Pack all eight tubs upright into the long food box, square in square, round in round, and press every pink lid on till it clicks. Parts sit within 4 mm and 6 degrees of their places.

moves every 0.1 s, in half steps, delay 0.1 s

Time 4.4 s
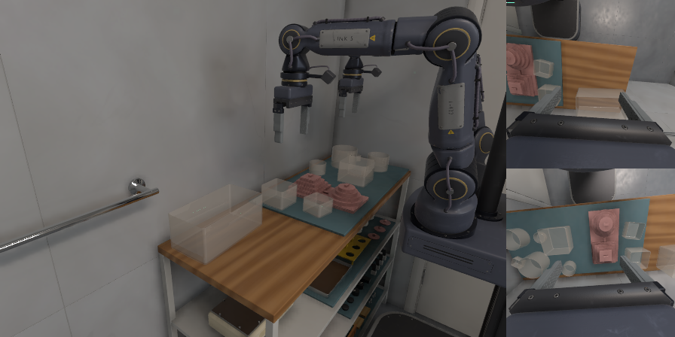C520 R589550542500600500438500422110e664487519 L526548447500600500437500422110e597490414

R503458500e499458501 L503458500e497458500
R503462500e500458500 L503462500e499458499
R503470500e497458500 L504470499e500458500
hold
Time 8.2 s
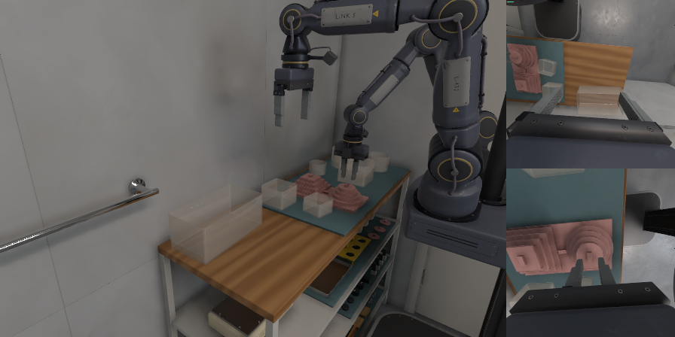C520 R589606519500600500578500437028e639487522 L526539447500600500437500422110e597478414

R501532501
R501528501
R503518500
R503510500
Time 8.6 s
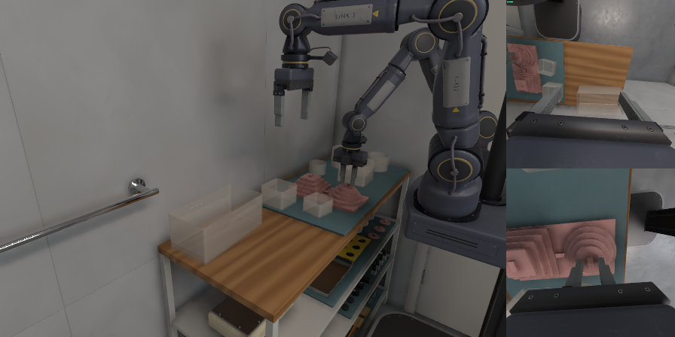C520 R588613519500600500578500437028e635490522 L526539447500600500437500422110e597478414

hold
R503500500
R503498500500500500472
hold
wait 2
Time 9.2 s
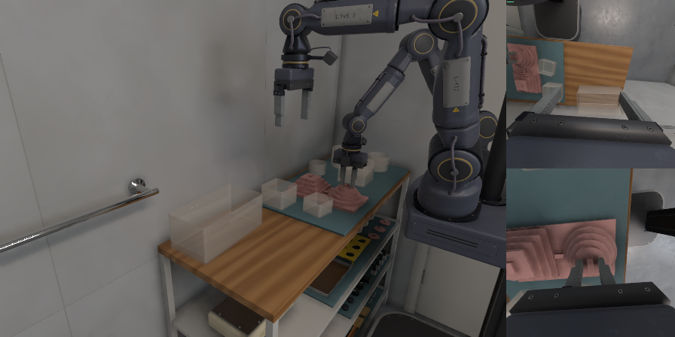C520 R589613519500600500578500437028e634491522 L526539447500600500437500422110e597478414

hold
hold
hold
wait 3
R505472506500502500500
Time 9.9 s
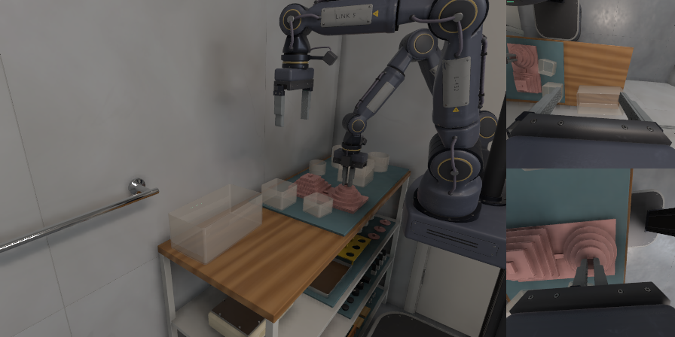C520 R589613519500600500578500437011e634491522 L526539447500600500437500422110e597478414

R513444518500506500500
R529430538500516500500
R547436560500524500500e568462519
R556452576500530500500
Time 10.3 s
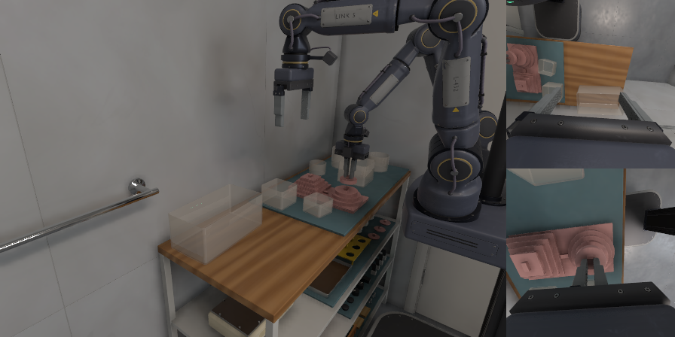C520 R591604523500600500574500433011e642486524 L526539447500600500437500422110e597478414

R560466584500532500500
R561480588500534500500
R562488589500534500500
R565492590501536499500
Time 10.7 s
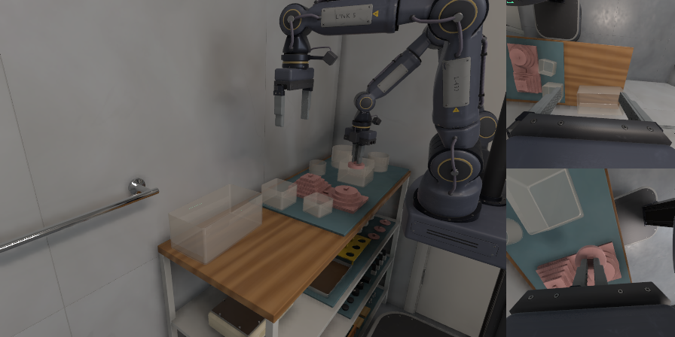C520 R603597540499600500557500418011e656480530 L526539447500600500437500422110e597478414

R564494588501534499500 L503498500
R563494591500536500500
R562496589500534500500
R558498582500532500500
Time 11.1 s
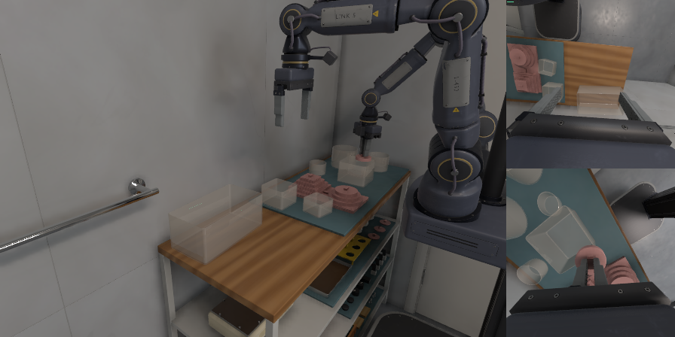C520 R616595559500600500534500406011e665479537 L526539447500600500437500422110e597478414

R554500575501530499500e512502516
R542504559501524499500
R529506538500516500500
R515504519
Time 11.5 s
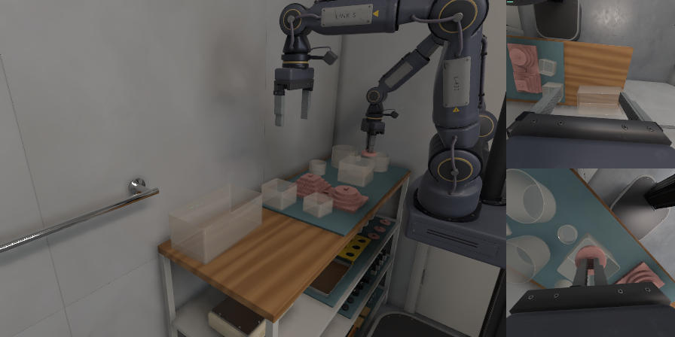C520 R627596574500600500514500401011e668480541 L526539448500600500437500422110e597478414

hold
hold
hold
hold
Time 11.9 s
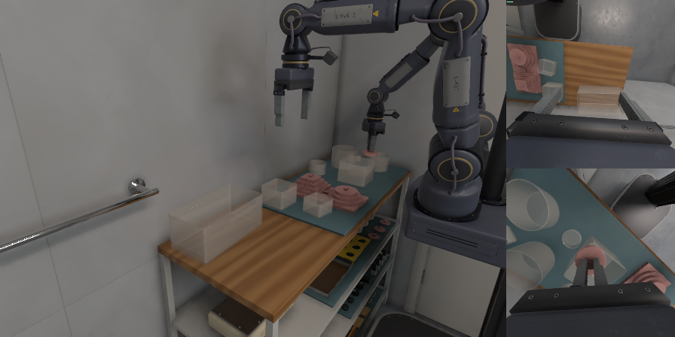C520 R628596577500600500511500401011e668480542 L526539448500600500437500422110e597478414

hold
R500500497
hold
hold
hold
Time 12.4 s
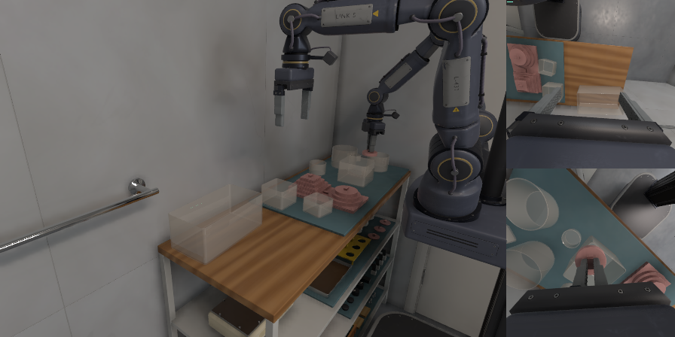C520 R628596577500600500511500401011e668480542 L526539448500600500437500422110e597478414

R509498510506500503500
R517500525512500508500
R525506542519500512500
R529514550522500515500
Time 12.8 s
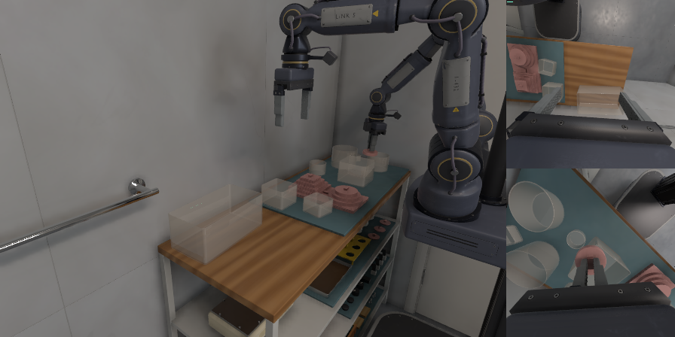C520 R630597580496600505511506401011e670480542 L526539447500600500437500422110e597478414

R526520544521500514500
R521526535515502511500
R512544519508500506500
R505564506504500502500
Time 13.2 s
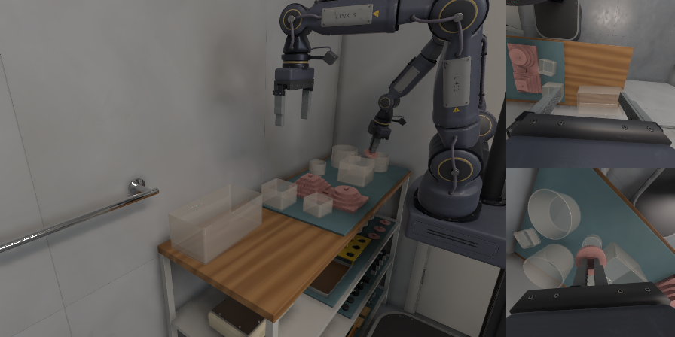C520 R635602589488598518509519402011e672480544 L526539448500600500437500422110e597478414

R503568500
R501556499
R501540499
R501526499
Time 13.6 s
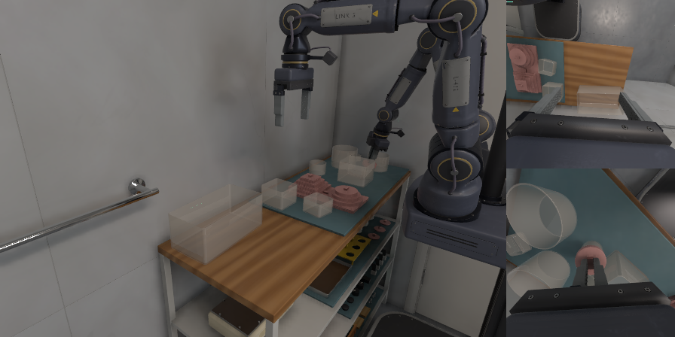C520 R635615589488597519510520402011e664486551 L526539448500600500437500422110e597478414

R500512503
R498504504
R497500506
R498500507497500500500
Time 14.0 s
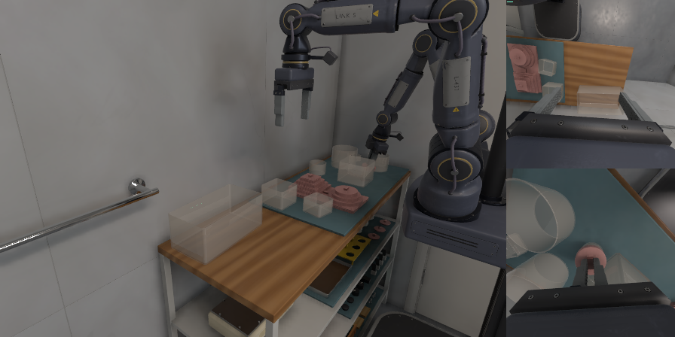C520 R634618590488597519509520402011e661489554 L526539448500600500437500422110e597478414

R498502507489500494500
R498506504479500486500
R497506503474500483500
R499508501475500485500
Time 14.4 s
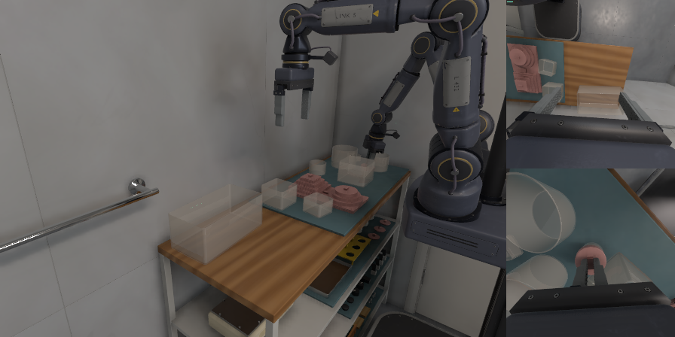C520 R634619591494599509510510401011e661490557 L526539448500600500437500422110e597478414

R500510500486500491500
R501516499
R501516499500500500500
R501520499
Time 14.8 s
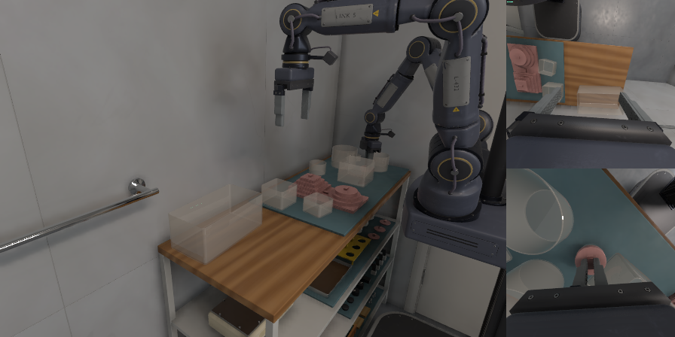C520 R633620592500600501511501401011e659494561 L526539447500600500437500422110e597478414

R501520499
hold
hold
R503490497
R503456497e517474474
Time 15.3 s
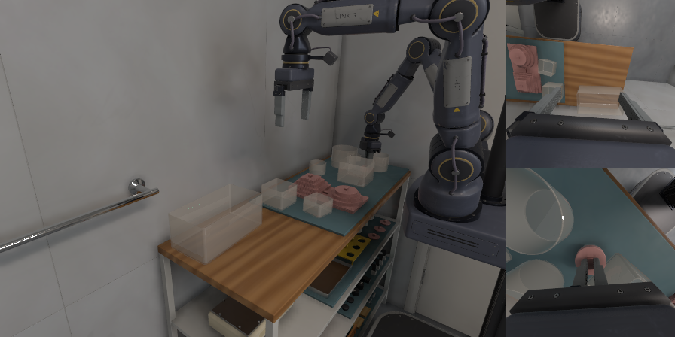C520 R633620592500600500511500401011e659494561 L526539447500600500437500422110e597478414

R503416500
R501390499
R497390497
R487398498
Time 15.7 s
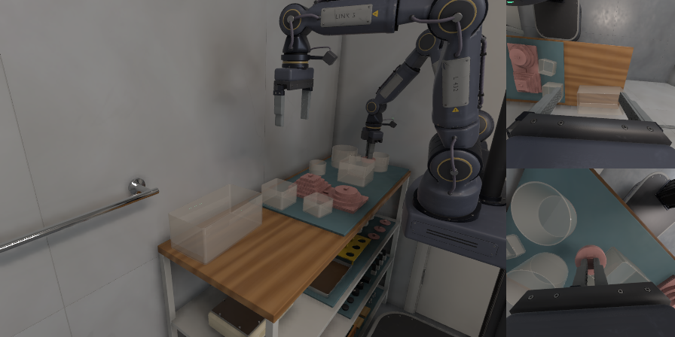C520 R633606591499600500511500401011e666487553 L526539448500600500437500422110e597478414

R459428494
R427460491
R403488485
R395502485
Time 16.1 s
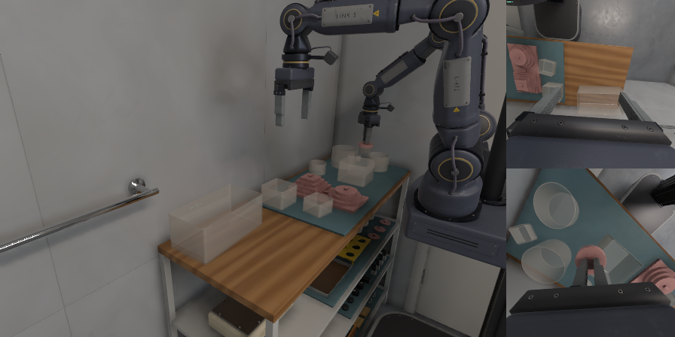C520 R625590590500600500511500401011e669482548 L526539448500600500437500422110e597478414

R390508483
R392510485
R393512483
R393516483
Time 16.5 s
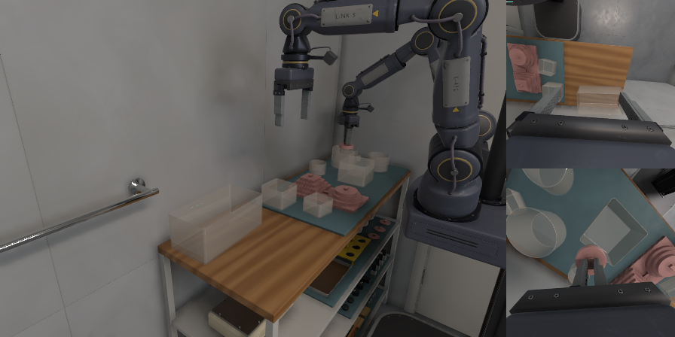C520 R602592587500600500511500401011e654488548 L526539448500600500437500422110e597478414

R399522486
R413526487
R438530491
R466528495
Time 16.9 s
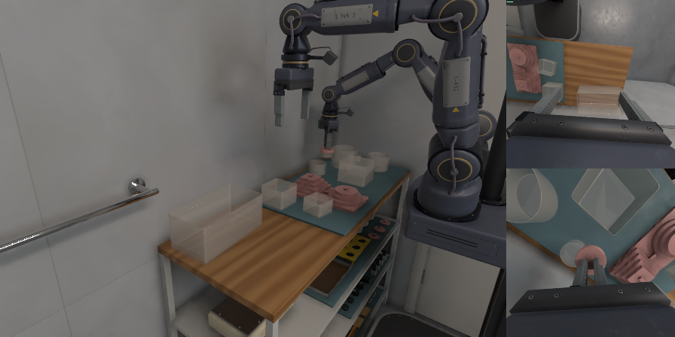C520 R581596584500600500511500401011e638498548 L526539447500600500437500422110e597478414

R489516499
hold
hold
R503498500
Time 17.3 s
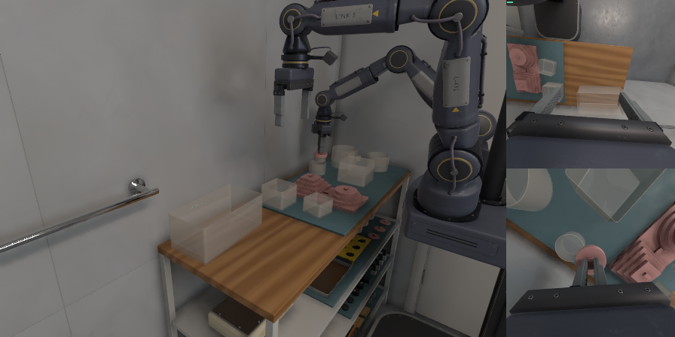C520 R576600584500600500511500401011e634502549 L526539447500600500437500422110e597478414

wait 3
L503498500
hold
hold
R503494516
R505492533e495512510
R509500551
R508514560
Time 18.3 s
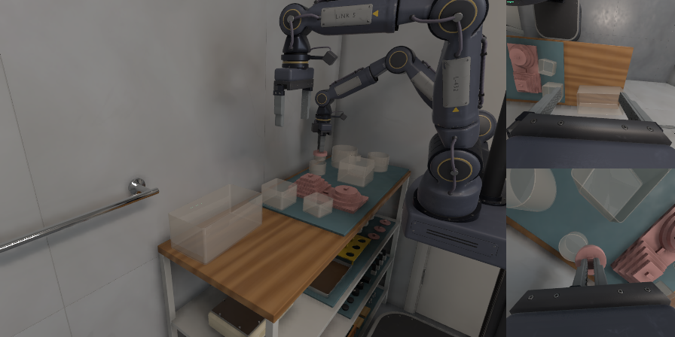C520 R576599587500600500511500401011e634503550 L526539447500600500437500422110e597478414

R507528553
R505536536500500500500
R504540513
R503542503
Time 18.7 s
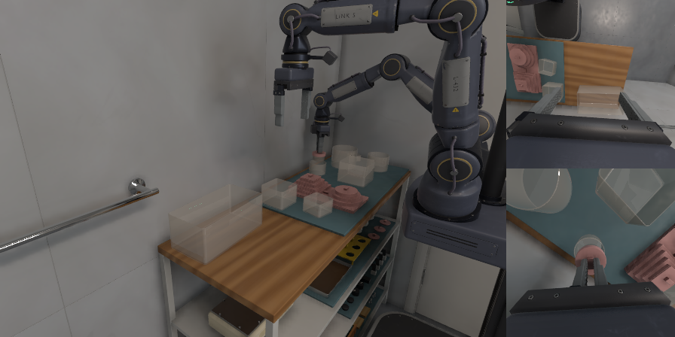C520 R577605598500600500511500401011e633509555 L526539448500600500437500422110e597478414

R503546500
R503548500
R501542499
R501532499
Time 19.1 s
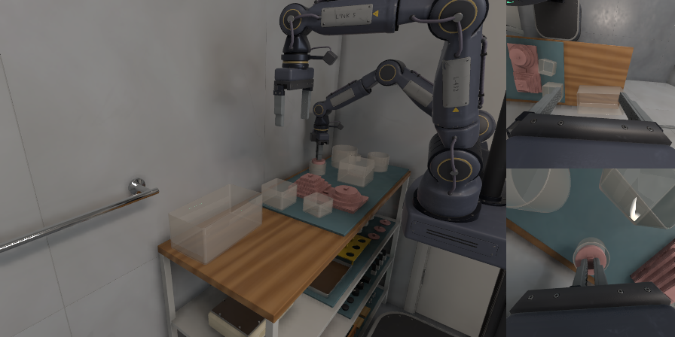C520 R577614598500600500511500401011e631514557 L526539448500600500437500422110e597478414

R501518499
R503508500500500500510
R503500500500500500505
hold
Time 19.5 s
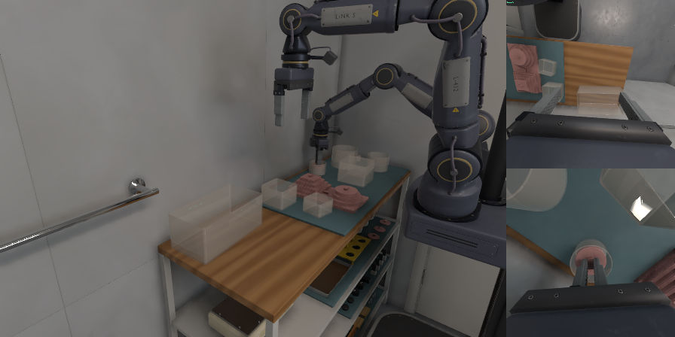C520 R577619598500600500511500401011e629517558 L526539448500600500437500422110e597478414

hold
R501498499500500500510
R501490499
R501482499
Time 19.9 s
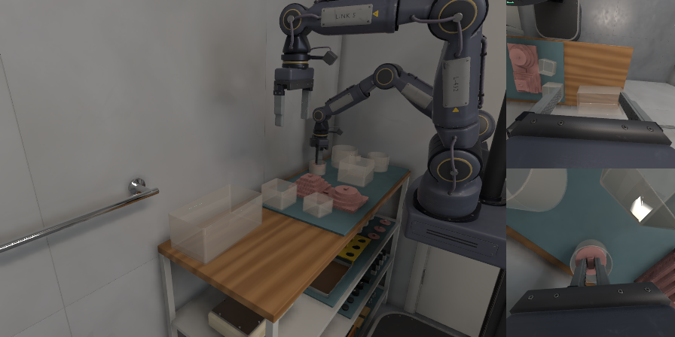C520 R577619598500600500511500401016e629517558 L526539448500600500437500422110e597478414

R503484500
R503492500
hold
hold
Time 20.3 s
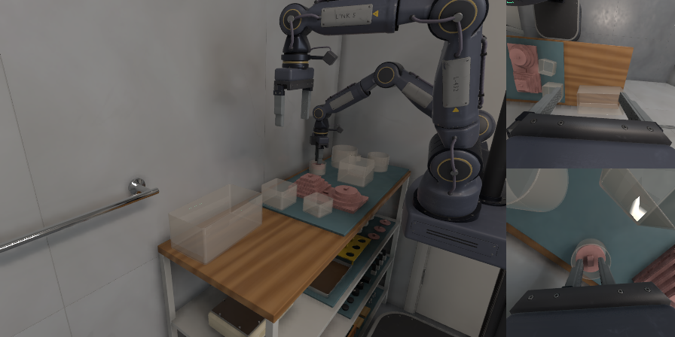C520 R577617598500600500511500401028e630516558 L526539448500600500437500422110e597478414

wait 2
R495482480500492500500
R488466457500482500500
R479462432500472500500
R476470417500466500500
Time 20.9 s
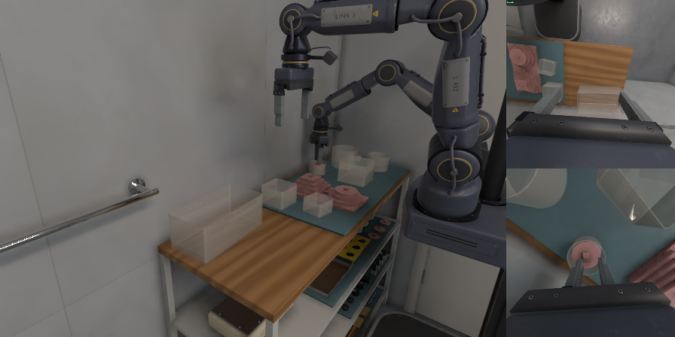C520 R576614594500600500517500401028e630513556 L526539448500600500437500422110e597478414

R472476409500462500500
R472482412500462500500
R472484412500462500500
R473488414500464500500
